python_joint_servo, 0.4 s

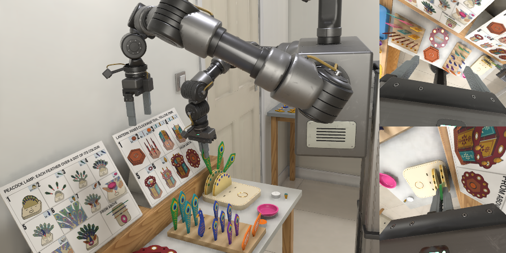R joints 95 34 -125 95 -67 0 81, 510 -342 947, -6 -16 -99, 94 -35 0, 4. L joints 120 7 -111 73 -83 33 152, 584 113 1245, 0 0 -100, 0 -100 0, 110. Torso joints 856. Base. Camera 100 1225 1571, 27 -92 -29, -96 -27 -6
right.servo_j([1.657, 0.589, -2.182, 1.651, -1.174, 0.001, 1.408])
right.gripper.move(0.004)
left.servo_j([2.098, 0.125, -1.938, 1.276, -1.457, 0.584, 2.657])
left.gripper.move(0.110)
torso.move(0.856)
base.move(0.000, 0.000, 0.000)

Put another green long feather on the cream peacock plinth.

right.servo_j([1.631, 0.594, -2.188, 1.635, -1.155, -0.016, 1.391])
right.gripper.move(0.020)
left.servo_j([2.100, 0.124, -1.938, 1.275, -1.458, 0.585, 2.656])
